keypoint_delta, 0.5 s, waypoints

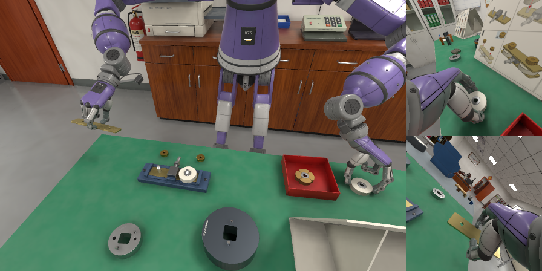R -345 402 526, -27 91 -32, -16 -37 -91, 17, tips 16 25 106, 17 68 109, 6 45 63, -10 43 56. L 421 516 374, -15 93 -34, -91 0 42, 50, tips 15 -13 124, 24 -77 126, 7 -78 125, -10 -40 66. Base. Camera 534, -3 65 76, 100 5 0

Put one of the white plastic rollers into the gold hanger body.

R500499500498495486503506514t500505498i502490495m500500500r500500500 L500501500515501494481501510t501482497i499509498m500507498r500500497
